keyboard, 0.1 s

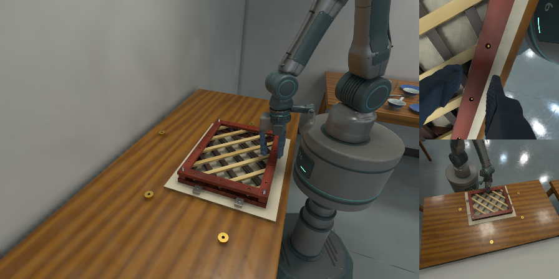R 246 487 643, 13 99 -4, 93 -14 -34, 37. Base. Camera 576, 1 56 83, 100 -2 0

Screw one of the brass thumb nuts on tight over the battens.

> a12 r2 s15 q5
